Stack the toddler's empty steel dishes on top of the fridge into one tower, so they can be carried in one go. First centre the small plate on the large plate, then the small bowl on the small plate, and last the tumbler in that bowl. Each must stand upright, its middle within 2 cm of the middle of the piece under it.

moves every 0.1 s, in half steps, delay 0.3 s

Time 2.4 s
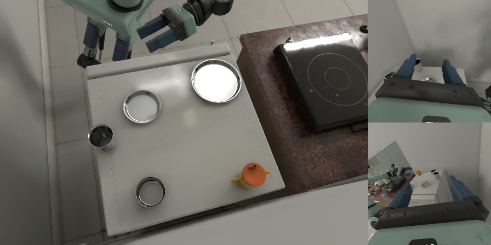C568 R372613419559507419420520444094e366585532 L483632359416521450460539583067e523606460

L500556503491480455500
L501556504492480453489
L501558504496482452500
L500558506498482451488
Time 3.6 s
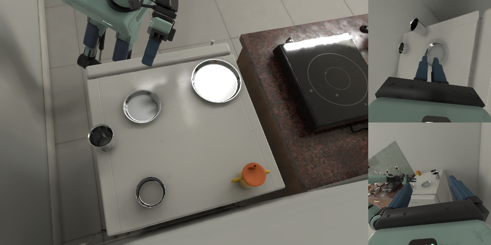C568 R372613419559507419420520444094e366585532 L483660361469564430483569570015e503589469

L489574500525496466500
L486568497524496473500
L486552497517498483500
hold
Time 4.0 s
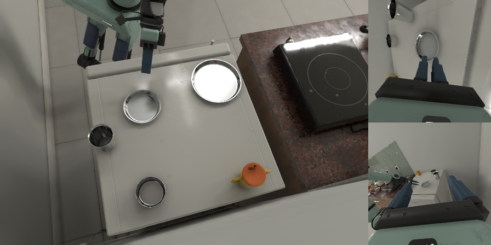C568 R372613419558507419420520444094e366585532 L481671361490578438496562578015e486580459

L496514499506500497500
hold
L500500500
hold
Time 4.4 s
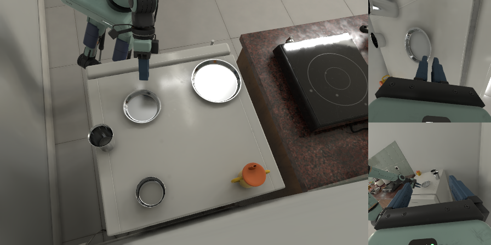C568 R372613419558507419420520444094e366585532 L480679361499583445501555583015e475578447

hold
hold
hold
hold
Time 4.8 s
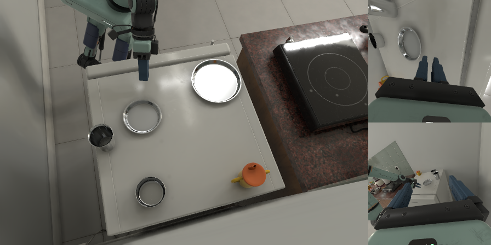C568 R372613419559507419420520444094e366585532 L479680361499584446501554584015e474578446

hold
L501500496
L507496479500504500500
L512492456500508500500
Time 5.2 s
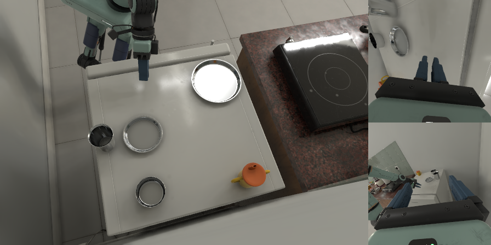C568 R372613419559507419420520444094e366585532 L479680361499584446501554584015e474578446

L519490429500516500500
L522490410500520500500
L522494402499522499500
L520498405499522499500
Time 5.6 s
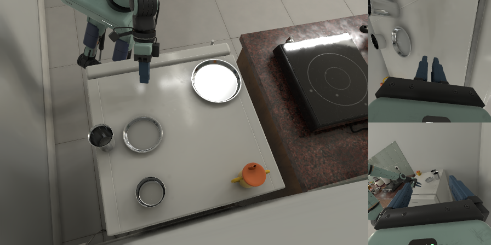C568 R372613419559507419420520444094e366585532 L481679357497584446504554584015e476579445

L514506419499518499500
L509510436500514500500
L505510460
hold
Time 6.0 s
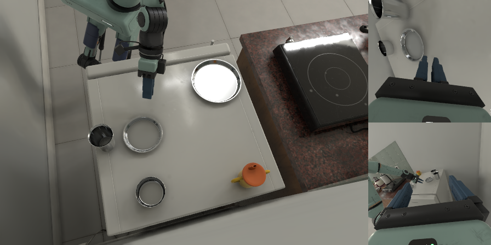C568 R372613419559507419420520444094e366585532 L484678342491584446514554583015e480583434

L501502493
hold
hold
L498514490
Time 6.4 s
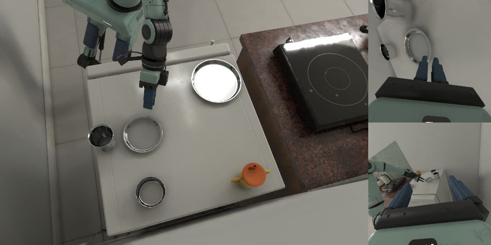C568 R372613419559507419420520444094e366585532 L485679336489584447517554582015e481586426

L497528480
L495542473
L495546470
L494544475
L495534479
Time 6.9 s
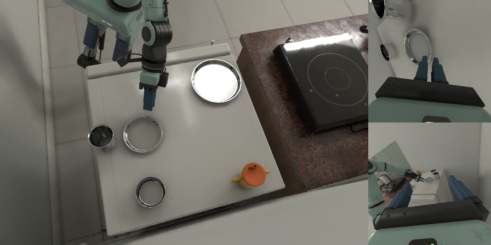C568 R372613419559507419420520444094e366585532 L485681334489584447517554582015e481587424

L495524485
L497516492
hold
L500504497
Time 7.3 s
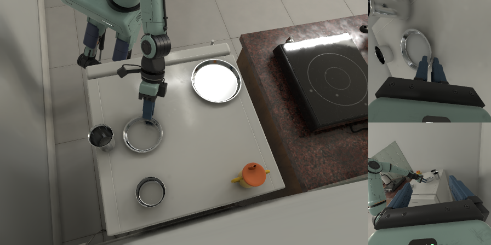C568 R372613419559507419420520444094e366585532 L484688330489584447517554582015e481590417

hold
hold
L500500500500500500485
hold
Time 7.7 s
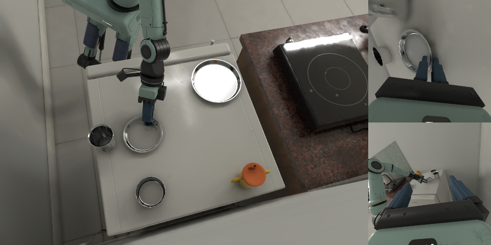C568 R372613419559507419420520444094e366585532 L484690329489584447517554582015e481591416

L500500500
hold
hold
hold
